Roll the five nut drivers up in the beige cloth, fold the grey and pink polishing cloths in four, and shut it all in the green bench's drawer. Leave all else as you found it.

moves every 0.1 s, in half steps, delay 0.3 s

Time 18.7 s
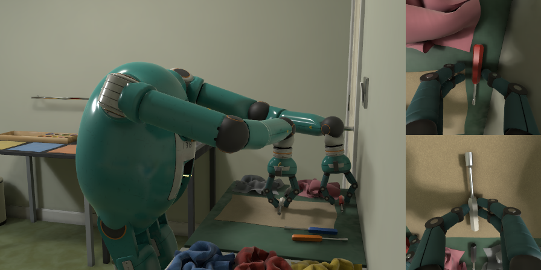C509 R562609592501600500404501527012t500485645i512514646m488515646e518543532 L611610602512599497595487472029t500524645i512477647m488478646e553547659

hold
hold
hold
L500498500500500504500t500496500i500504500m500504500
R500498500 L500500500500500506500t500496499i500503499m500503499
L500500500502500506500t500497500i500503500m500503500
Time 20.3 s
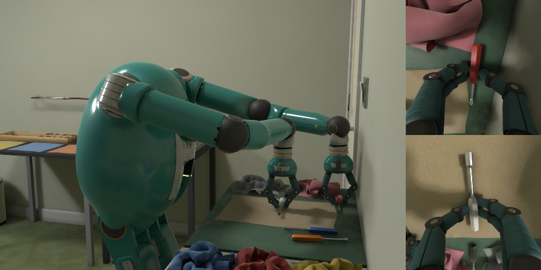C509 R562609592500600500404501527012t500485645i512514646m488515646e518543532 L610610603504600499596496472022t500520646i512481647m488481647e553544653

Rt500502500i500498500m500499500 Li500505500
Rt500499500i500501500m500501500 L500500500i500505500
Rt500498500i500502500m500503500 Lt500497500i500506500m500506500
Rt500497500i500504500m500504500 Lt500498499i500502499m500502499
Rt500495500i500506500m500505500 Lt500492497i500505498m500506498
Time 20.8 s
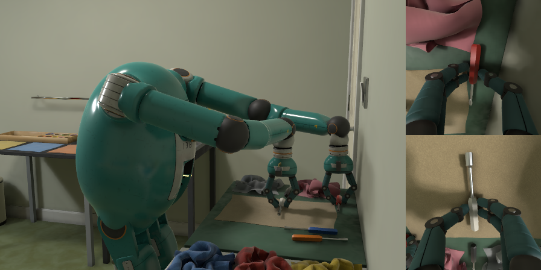C509 R562609592500600500404501527014t500484646i512515647m488516647e518543532 L610610603504600499596496472015t500517646i512485647m488485647e553544653

Rt500495500 Lt500486495i500509496m500510496
Lt500484494i500511496m500512496
Lm500512495
Rt500499500m500501500
hold
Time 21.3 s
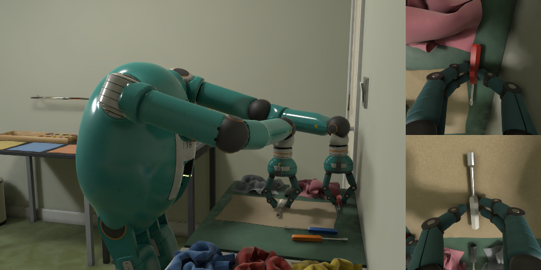C509 R562609592500600500404501527025t500478646i512521647m488521647e518543532 L610610603504600499596496472012t500515646i512486647m488486647e553544653

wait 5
R500492500t500498500i500502500m500502500 L500498500
R499482498 L498496501
R499472496i500502500 L498492501
R499466496 L498492501
R501470491500504500500 L497490499
R503476486500508500500 L496490500
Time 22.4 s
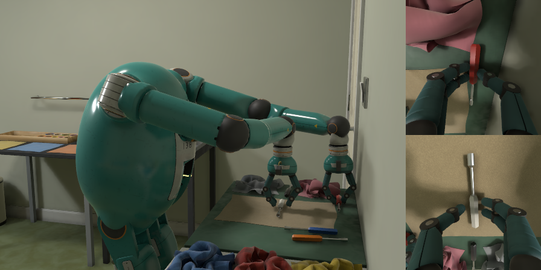C509 R562606592500600500404501527030t500476646i512523647m488523647e518541531 L610609603504600499596496472012t500515646i512486647m488486647e553544654

R503486481500512500500 L496490500
R505490479500516500500 L496490500
R506494476500518500500 L496490500
R506494478500516500500 L494490500
R506496476500516500500 L492490501
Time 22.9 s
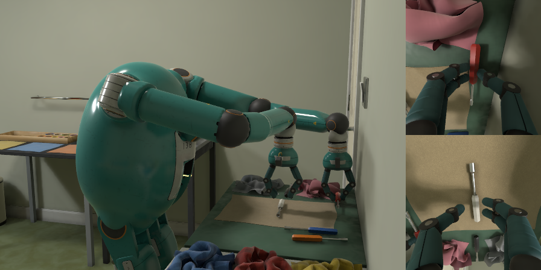C509 R563600588501600500406501533031t500475646i512524647m488524647e518539527 L609606603504600499596496472012t500515646i512486647m488486647e554544656

R508494476500516500500 L492492501
R506494478500516500500 L493492498
R506494478500516500500 L493492498
R505496479500516500500 L494492500
R503496481500514500500 L494492500
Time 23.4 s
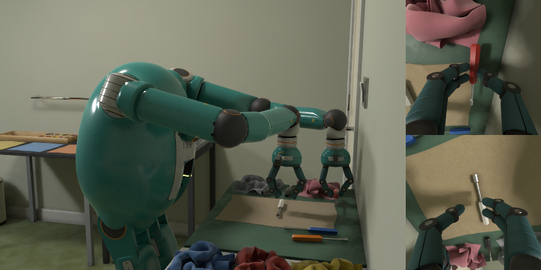C509 R564598582501600500412501548031t500475646i512524647m488524647e516538524 L608604603504600499596496472012t500515646i512486647m488486647e554544658

R503496486500510500500 L496494500
R504496488500508500500 L496496500
R504498488500508500500 L492498497
R504500488500512500500 L489498494501500502500
R505500485500514500500 L484500493501500504500
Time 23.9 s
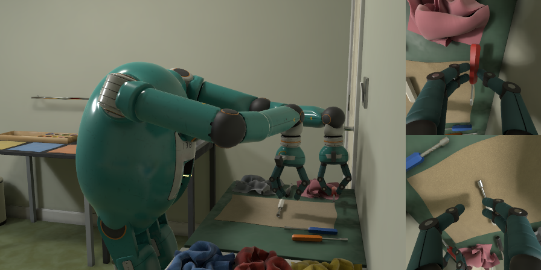C509 R566597577501600500419501558031t500475646i512524647m488524647e515537521 L606602603504600499596496472012t500515646i512486647m488486647e555544659

R505500481500516500500 L481500490
R506500478500522500500 L477500490500500504500
R508502476500524500500 L474500489500500504500
R508502471500526500500 L471500486502500506500
R509502468500528500500 L471500486502500506500
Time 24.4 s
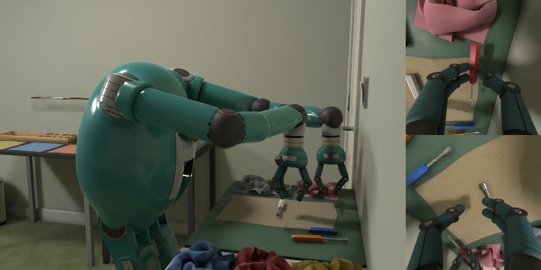C509 R567597573501600500427501568031t500475646i512524647m488524647e514538519 L602602601502600499596498472012t500515646i512486647m488486647e554545659

R509502468500530500500 L468498485502500506500
R510500470500530500500 L468500485502500506500
R510500470500530500500 L468500485502500506500
R509500468500530500500 L468500485
R509502468500530500500 L469500486500500506500
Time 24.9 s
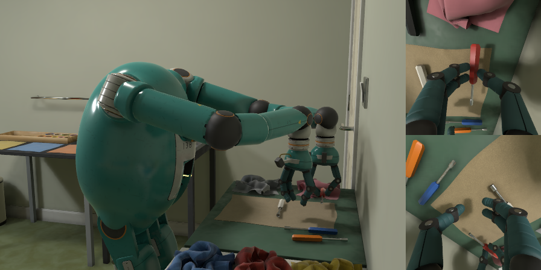C509 R569597566500600500445500583031t500475646i512524647m488524647e512538517 L595601597498600500596502472012t500515646i512486647m488486647e554546658

R509502468500530500500 L469500486500500506500
R507502469500530500500 L469500486502500506500
R507500469500530500500 L469500486502500506500
R509500468500530500500 L467502487502500506500
R510500470500528500500 L468504489502500506500
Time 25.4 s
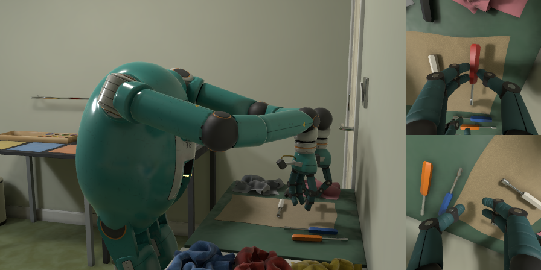C509 R572598556500600500473500596031t500475646i512524647m488524647e510538513 L585601593493600502596507472012t500515646i512486647m488486647e553548656

R510502470500528500500 L467508493503500507500
R510502470500528500500 L468508495502500510500
R509506473500528500500 L471512498502500510500
R508510477500526500500 L478512498503500507500
R508514482498522501500 L484514498
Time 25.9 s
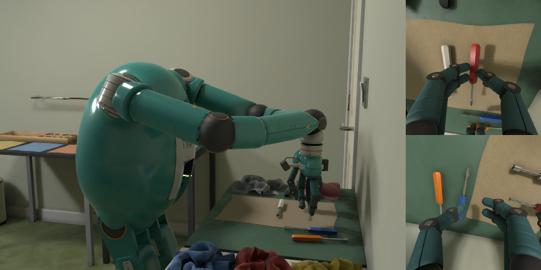C509 R574598548500600500501500600031t500475646i512524647m488524647e509539512 L576603590487599504595514472012t500515646i512486647m488486647e551550654

R508516486498518501500 L489514500501500502500e501500504
R505516491500516500500 L494516500e502498506
R504514494500512500500 L498512501
R503506497499508498500
R501502497 L500502500
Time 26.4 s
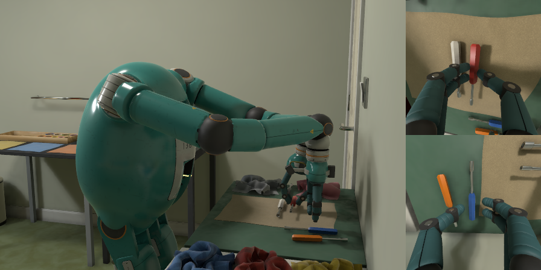C509 R577601543500600500521500598031t500475646i512524647m488524647e509540512 L571606590482598505594519473012t500515646i512486647m488486647e551551654

R500500500500500500500
R500500500
hold
Rt500501500i500499500
R500504500t500504499i500497499m500497499
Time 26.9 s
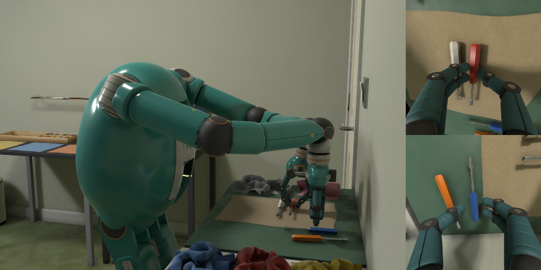C509 R577603542500600500527500596031t500475646i512524647m488524647e509541512 L571607590482598505594519473012t500515646i512486647m488486647e551551654

R500508500t500503500i500497500m500497500 L500502500
R501512502t500505499i500496499m500496499
R501514502t500500501i500499500m500499500 L500504500
R500514500t500499500e500500500
R500514500500502500500 L500504500
R502514499
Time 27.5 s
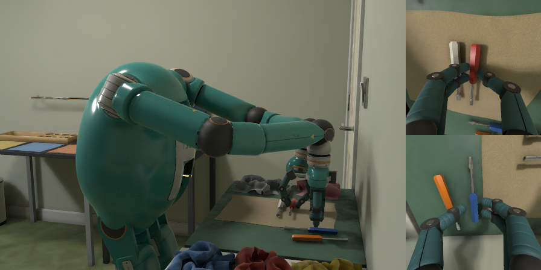C509 R577604542500600500527500596024t500479645i512521646m488521646e509542513 L571608590482598505594519473012t500515646i512486647m488486647e551552654

R500516500 L502502499
R500512500 L502502499
R500510500
hold
hold
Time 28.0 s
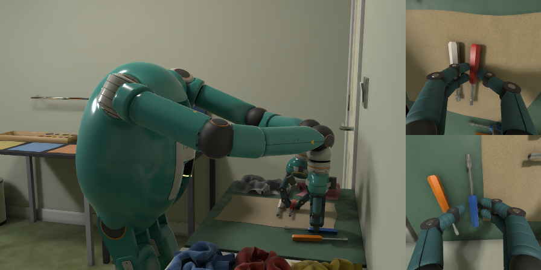C509 R577608542500600500527500596026t500478645i512521646m488521646e509543513 L571609590482598505594519473012t500515646i512486647m488486647e551552654

hold
R500502500
R500504500
R500506500
R500506500
R500506500
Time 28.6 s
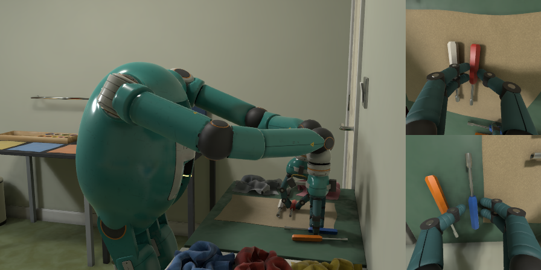C509 R577610542500600500527500596026t500478645i512521646m488521646e509543514 L571609590482598505594519473012t500515646i512486647m488486647e551552654

R500504500
R500504500
R500508500
R500500500m500500501
hold
hold
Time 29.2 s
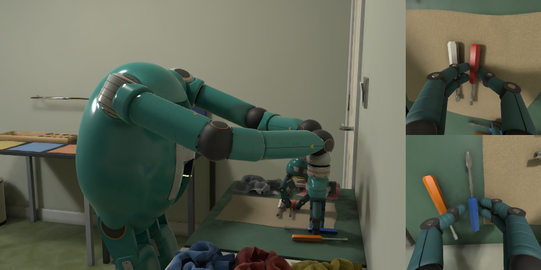C509 R577611542500600500527500596026t500478645i512521646m488521646e509544514 L571609590482598505594519473012t500515646i512486647m488486647e551552654

Rm500501501
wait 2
R500500500t500504500i500496500m500495500 Lt500490496i500508497m500508497
Lt500497499i500502499m500502499
Rt500504500i500496500m500494499 Lt500501500i500499500m500499500
Rt500504500i500496500m500494499 Lt500502500i500498500m500498500
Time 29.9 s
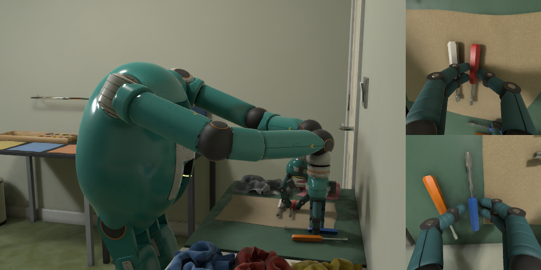C509 R577611542500600500527500596025t500478645i512520646m488520647e509544514 L571609590482598505594519473012t500515646i512486647m488486647e551552654

Rt500504500i500496500m500495500 Lt500503500i500497500m500497500
Rt500499500i500496500m500500501 Lt500504500i500496500m500496500
Rt500499500i500496500m500501500
Rt500504498i500498499m500497498
Rt500511496i500496498m500493497
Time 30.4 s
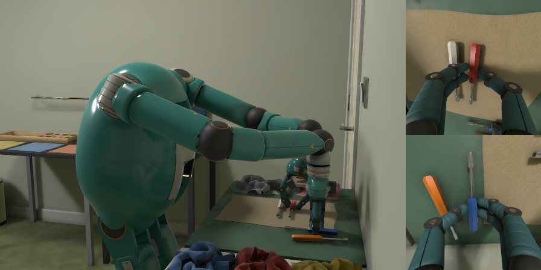C509 R577610542500600500527500596015t500482646i512515647m488514647e509544514 L571609590482598505594519473019t500519646i512483647m488483647e551552654

Rt500515495i500493497m500490497 Lt500500499m500500499
Ri500492497m500490497
hold
Ri500491497m500489496
hold
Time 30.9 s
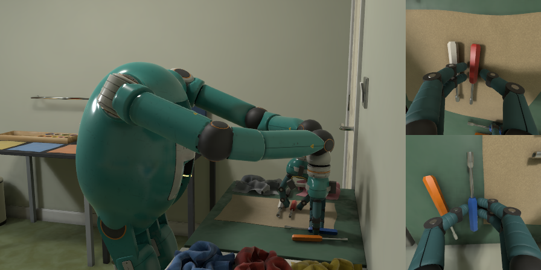C509 R577611542500600500527500596013t500484645i512514646m488514647e509544514 L571609590482598505594519473023t500521645i512481647m488481647e551552654

hold
hold
hold
hold
L500498500
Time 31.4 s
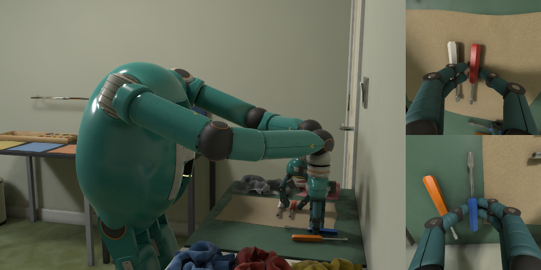C509 R577611542500600500527500596012t500484645i512514646m488514647e509544514 L571609590482598505594519473023t500521645i512481647m488481646e551552654

L500496500
L502496499
hold
hold
R500498500 Lt500501500i500499499m500499500
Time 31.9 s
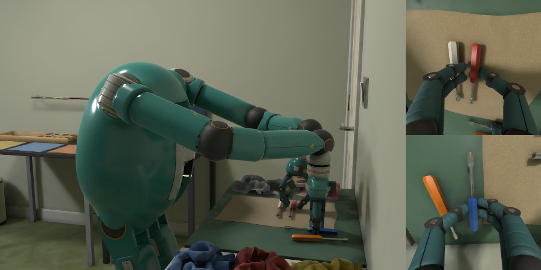C509 R577611542500600500527500596012t500484645i512514646m488514647e509544514 L572608590482598505594519473023t500521645i512481647m488481646e551551654

R499488503 L498496501t500503500i500497499m500497500
R497474503 L498490501i500497500
R497466503 L501484502
R498468505 L501484502
R497476510503492501500 L499484503
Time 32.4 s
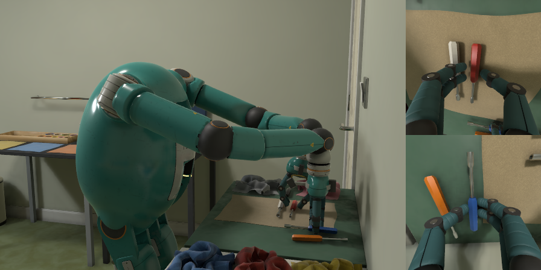C509 R577608543500600500527500596012t500484645i512514646m488514647e509543513 L571607590482598505594519473027t500523645i512479646m488479646e551551654

R496484512503484501500 L499482503
R495490515500480500500 L500480504
R496492517500476500500 L502480510e510486513
R495494519500474500500 L502482516499500496500e511482523
R494494522500474500500 L502486521498502494500e511486532
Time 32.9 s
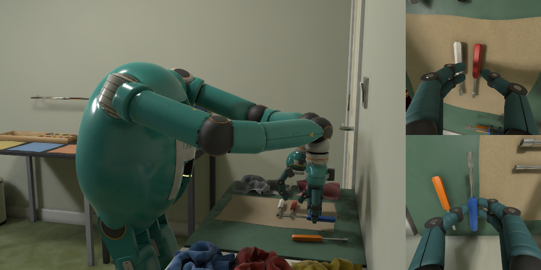C509 R576602545500600500518500598012t500484645i512514646m488514647e509540512 L571602590482598505594519473028t500523645i512478647m488478646e552549655

R494492522500472500500 L503488525498502494500
R494494522500472500500 L503494529498502494500
R495492521500472500500 L503492531498502494500
R494492522500472500500 L503490531498502494500
R494492522500470500500 L503492531498502494500
